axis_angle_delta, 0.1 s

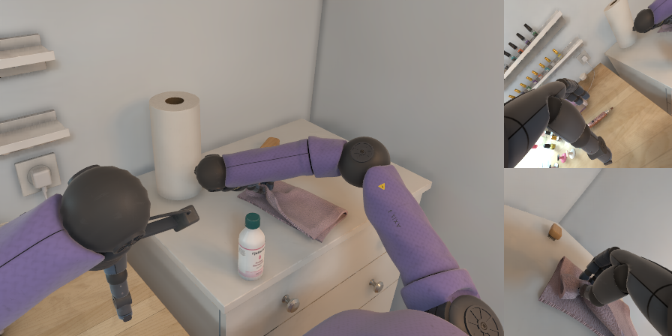R 706 -330 35, 3 -44 -90, 8 -90 44, 1, tips 16 34 104, 26 51 106, 7 51 106. L 457 150 224, 0 -1 -100, -100 0 0, 83, tips 17 11 104, 26 -92 107, 7 -92 107. Camera 54 277 628, 64 -56 -52, -64 -77 4

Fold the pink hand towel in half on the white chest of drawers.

right position: 0.0 0.0 0.3; rotation: 0.52 -0.81 0.28 1.8; gripper: 0.0; thumb: 0.1 0.6 -0.2; index: 0.0 -0.6 -0.2; middle: 0.0 -0.3 -0.1
left position: 0.0 0.0 0.0
